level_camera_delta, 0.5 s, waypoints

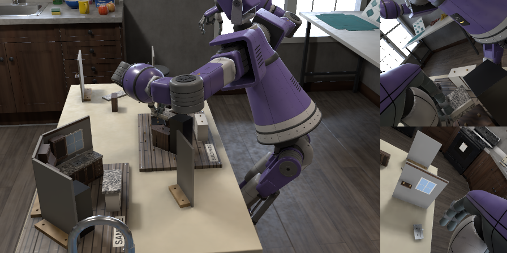R 106 544 2117, 0 100 0, -98 0 20, 63, tips 15 7 124, 23 86 125, 6 85 125, -10 40 66. L -110 670 1469, 9 98 16, -64 18 -75, 0, tips 15 -39 124, 24 -53 124, 7 -52 125, -10 -39 57. Base. Camera 831, 0 44 90, 100 -1 0

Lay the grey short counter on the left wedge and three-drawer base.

R500500500500500500501t500500500i500500500m500500500r500500500 L500544500500500500501t502483493i498507497m499508496r500499500 B500500500
